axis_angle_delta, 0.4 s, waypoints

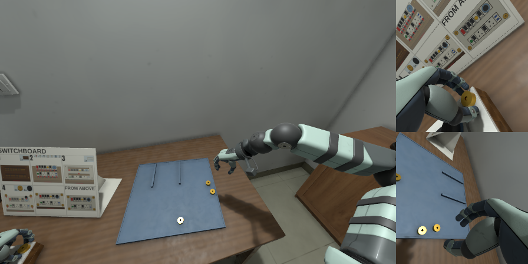R 444 -214 971, -1 0 -100, 70 71 0, 35, tips 13 15 104, 20 63 105, 5 63 105, -9 34 56. L 410 504 843, 0 0 -100, -100 -1 0, 30, tips 13 -18 104, 20 -61 105, 6 -61 105, -9 -34 55. Base. Camera 135 -21 1411, 78 -21 -58, -26 -97 0

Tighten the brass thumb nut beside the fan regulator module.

right position: 0.1 0.0 -0.1; rotation: 0.71 0.70 -0.02 0.2; gripper: 3.5; thumb: 0.0 0.0 0.0; index: 0.0 -0.1 0.0; middle: 0.0 -0.1 0.0; ring: 0.0 0.0 -0.2
left position: 0.2 -0.1 0.0; rotation: 0.01 -0.03 1.00 26.1; gripper: 2.0; thumb: 0.0 -0.7 0.0; index: 0.0 0.0 0.0; middle: 0.0 0.6 0.0; ring: 0.0 0.0 0.0
base: 0.0 0.0 0.0
